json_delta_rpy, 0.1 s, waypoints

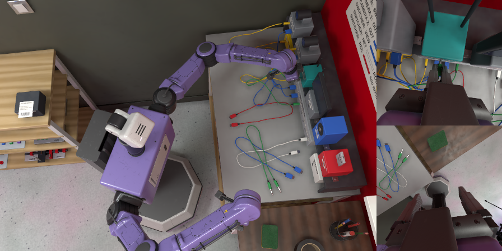R 487 -115 308, 1 0 -100, -1 -100 0, 94. L 584 562 151, 40 22 -89, 37 -93 -7, 12. Base. Camera 423 -271 1528, -17 32 -93, 95 30 -7

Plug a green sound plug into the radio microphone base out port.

{"right": {"position": {"x": -0.7, "y": -0.1, "z": 0.7}, "rotation": {"roll": 0.0, "pitch": 0.2, "yaw": 0.4}}, "left": {"position": {"x": 9.4, "y": 4.3, "z": -1.1}, "rotation": {"roll": -2.3, "pitch": -1.5, "yaw": 0.5}, "grip": 0.00}, "base": {"forward": -0.1, "left": 0.0, "turn_left": 0.0}}
